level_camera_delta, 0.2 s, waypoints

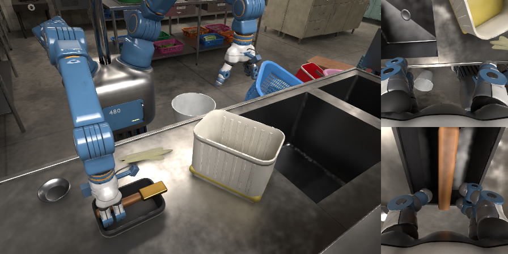R -189 556 387, -2 100 -1, 52 0 -86, 42, tips 0 -32 116, 15 32 117, -15 32 117. L 172 360 774, 0 100 0, -85 0 -52, 115, tips 0 72 116, 15 -71 117, -15 -71 117. Camera 623, 3 60 80, 100 -4 0

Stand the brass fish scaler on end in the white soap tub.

R500501500501499501487t500508500i500494500m500494500 L500500500
